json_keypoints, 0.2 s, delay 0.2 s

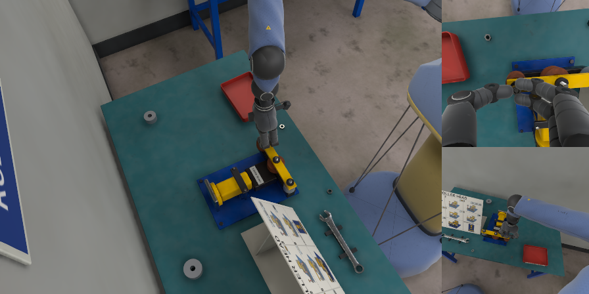R 626 -246 118, 0 1 -100, 8 100 1, 2, tips 0 -15 158, 15 9 160, -15 9 160. Base. Camera 909 352 1182, -11 -50 -86, -93 35 -8
{"arm": {"points": [626.1, -246.6, 237.8, 625.3, -256.6, 117.7, 627.1, -235.1, 117.8], "thumb": [0.0, -15.3, 157.9], "index": [15.2, 8.7, 159.7], "middle": [-15.2, 8.9, 159.7]}, "base": [0.0, 0.0, 0.000]}

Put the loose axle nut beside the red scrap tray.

{"arm": {"points": [627.0, -246.9, 238.3, 633.8, -253.8, 118.3, 621.1, -238.3, 118.4], "thumb": [0.0, -8.1, 154.0], "index": [15.2, 1.6, 155.8], "middle": [-15.2, 2.4, 156.0]}, "base": [0.0, 0.1, 0.000]}
